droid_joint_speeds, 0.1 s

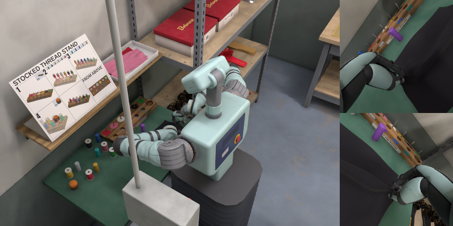R joints 45 65 -83 123 30 -73 115, 379 -221 48, 0 2 -100, 100 1 0, 0, tips 13 34 103, 19 46 105, 4 47 104. L joints 69 19 -100 106 57 -104 149, 356 -18 47, 0 1 -100, -100 -1 0, 0, tips 15 -38 103, 21 -47 106, 4 -43 103. Torso joints 312. Base. Camera -491 890 1544, 45 -54 -71, -78 -62 -2

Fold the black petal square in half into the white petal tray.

[0.22, 0.11, -0.11, 0.19, 0.17, -0.10, 0.10, 1.00, 0.000, 0.000, 0.000, 0.000, 0.000, 0.000, 0.000, 0.000, 0.000, 0.08, 0.04, 0.11, 0.13, 0.17, -0.16, 0.09, 1.00, 0.000, 0.000, 0.000, 0.000, 0.000, 0.000, 0.000, 0.000, 0.000, -0.003, 0.000, 0.000, 0.00]
